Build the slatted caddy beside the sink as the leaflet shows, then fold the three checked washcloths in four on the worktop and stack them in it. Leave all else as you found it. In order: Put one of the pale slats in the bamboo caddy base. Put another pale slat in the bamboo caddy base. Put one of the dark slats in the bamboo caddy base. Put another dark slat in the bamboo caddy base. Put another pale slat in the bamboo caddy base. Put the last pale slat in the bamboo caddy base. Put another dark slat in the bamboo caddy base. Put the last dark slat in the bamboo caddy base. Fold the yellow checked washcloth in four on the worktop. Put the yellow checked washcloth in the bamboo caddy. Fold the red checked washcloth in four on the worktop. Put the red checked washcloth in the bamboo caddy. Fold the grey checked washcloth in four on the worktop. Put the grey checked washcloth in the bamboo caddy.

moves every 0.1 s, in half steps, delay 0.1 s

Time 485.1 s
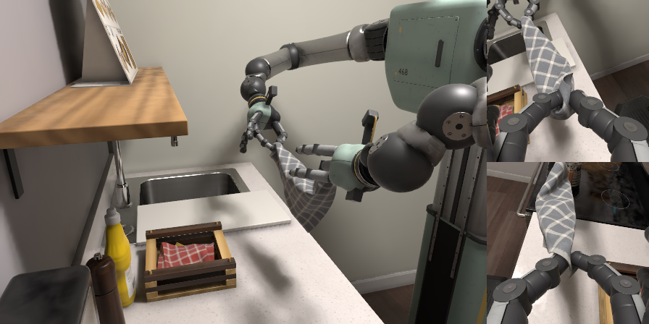C520 R520567466521550416409478464000t500493646i523578645m500509648r477578645e545518592 L545565409489541590595530498000t500509645i523423646m500493649r477423645e630508335

R505476508523502514500 L492552517509488493500t500483492m500528485e486522505
R505476507523504514500 L494554520511488491500
R505476507521504514500 L492554519511486491500t500484493m500526486
R505476507521502514500 L492552519509486491500
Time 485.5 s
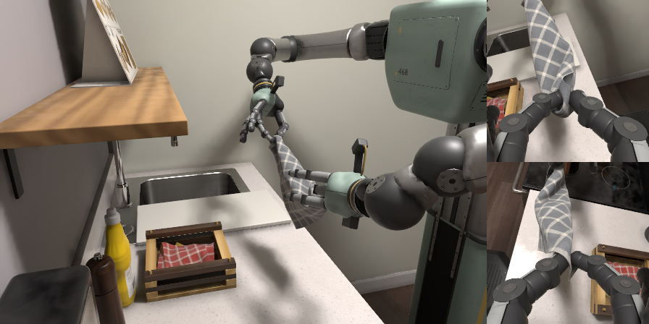C520 R520562468513566426411475463000t500493646i523578645m500509648r477578645e543511591 L543577412484535592597523509000t500509645i523423646m500492649r477423645e627513335

R505478507521502514500 L492548521509488493500t500482491m500530483
R504480504519502512500 L492544523509488493500t500485493m500526486
R504482504517502512500 L492540525509488493500
R504484502515502509500 L490536527507490493500
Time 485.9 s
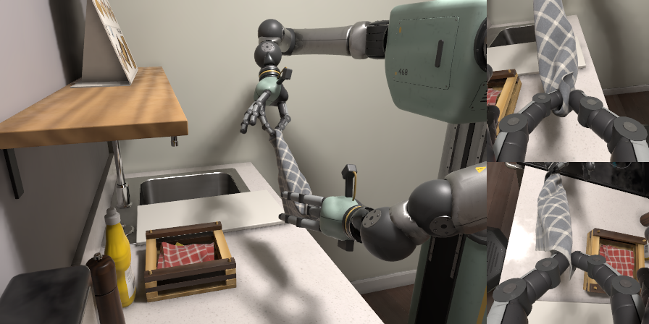C520 R521557469504578437413472460000t500493646i523578645m500509648r477578645e538504586 L540589417476529593597515520000t500509645i523423646m500492649r477423645e624522337

R506486503515502509500 L490532527507490495500
R506490503513502509500 L489528529507490495500
R506490501511500507500 L491526531507490495500t500483492m500528485
R504490500511500507500 L491526531507490495500t500485493m500526486
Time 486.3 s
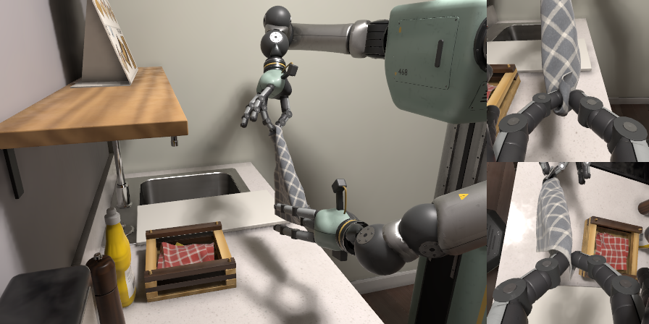C520 R521555470498583445414470459000t500493646i523578645m500509648r477578645e536500582 L537595422472526592596509526000t500509645i523423646m500492649r477423645e621527339

R504490500511502507500 L491526531507492495500
R504492500511502507500e488474477 L491522529505492494500
R504492500509502507500 L492520525505492494500
R504492502508502505500 L494516520504494496500e485516511
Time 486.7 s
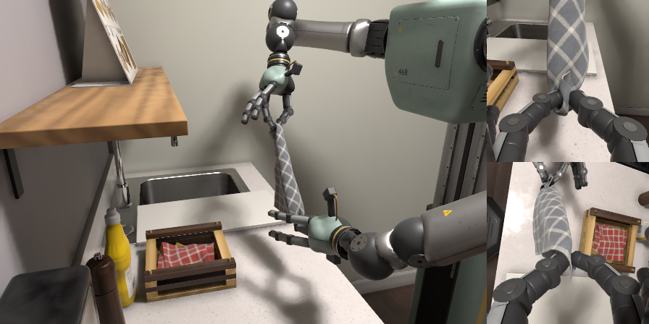C520 R521554470493587452415469457000t500493646i523578645m500509648r477578645e533496577 L535601428467523592594504533000t500509645i523423646m500492649r477423645e619533342

R504494502506500503500 L496514518502496498500
R502494502504500502500 L497508514502496498500
R504496500502500502500 L499506510
R504498500502500502500
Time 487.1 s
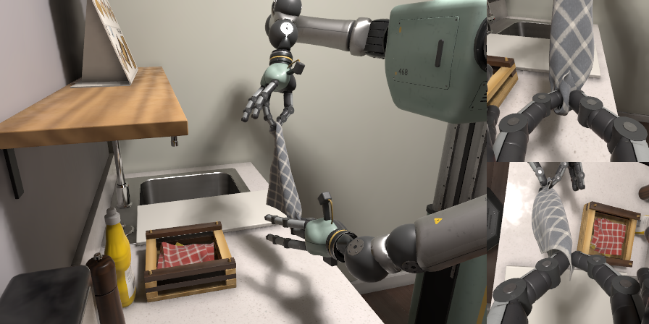C520 R521553470490589456416469456000t500493646i523578645m500509648r477578645e532493574 L533604432465521591593501536000t500509645i523423646m500492649r477423645e617536343

hold
hold
hold
hold
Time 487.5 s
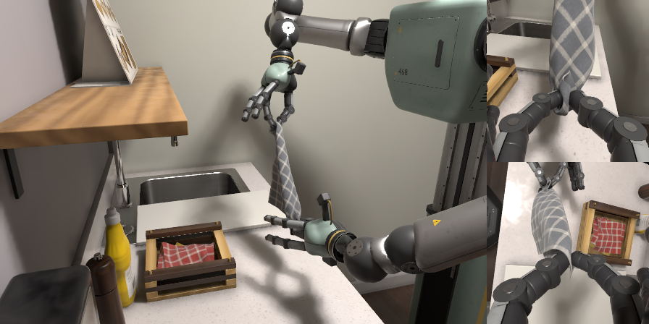C520 R521553469489590457416469456000t500493646i523578645m500509648r477578645e532492573 L533604432464521591593500536000t500509645i523423646m500492649r477423645e617537344

hold
hold
hold
hold
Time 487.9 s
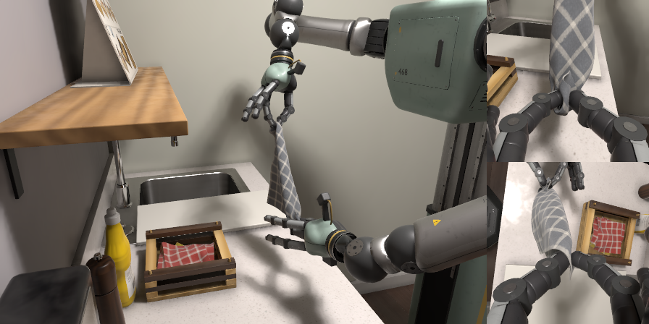C520 R521553469490590457416469456000t500493646i523578645m500509648r477578645e532492573 L533604432464521591593500536000t500509645i523423646m500492649r477423645e617537344

hold
hold
L499502506
L499504510
L497508516
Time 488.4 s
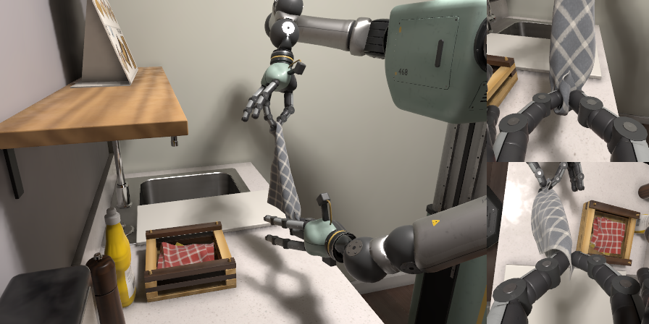C520 R521553469490590457416469456000t500493646i523578645m500509648r477578645e532492573 L533605433464521591593500536000t500509645i523423646m500492649r477423645e616537344

L494512522
L494516526
L494516526
L494516524
